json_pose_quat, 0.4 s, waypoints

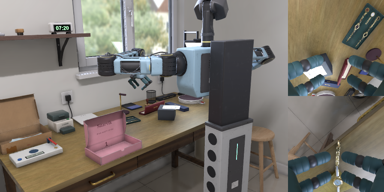R 329 -493 10, 0 0 -100, 47 88 0, 15, tips 19 -15 109, 19 16 109, -19 16 109, -19 -16 109. L 424 179 241, 17 -14 -97, 86 50 8, 36, tips 19 26 111, 19 -26 111, -19 -26 111, -19 26 111. Base. Camera -914 927 584, 84 -48 -25, -51 -86 -3
{"right": {"position": [0.329, -0.493, 0.010], "rotation": [0.002, -0.244, -0.970, -0.001], "gripper": 0.015, "thumb": [0.019, -0.015, 0.109], "index": [0.019, 0.016, 0.109], "middle": [-0.019, 0.016, 0.109], "ring": [-0.019, -0.016, 0.109]}, "left": {"position": [0.424, 0.179, 0.241], "rotation": [0.111, 0.502, 0.858, -0.018], "gripper": 0.036, "thumb": [0.019, 0.026, 0.111], "index": [0.019, -0.026, 0.111], "middle": [-0.019, -0.026, 0.111], "ring": [-0.019, 0.026, 0.111]}, "base": [0.000, 0.000, 0.000]}

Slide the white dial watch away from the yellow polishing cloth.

{"right": {"position": [0.330, -0.492, -0.001], "rotation": [0.000, -0.254, -0.967, 0.002], "ring": [-0.019, -0.015, 0.109]}, "left": {"middle": [-0.019, -0.027, 0.111], "ring": [-0.019, 0.027, 0.111]}}
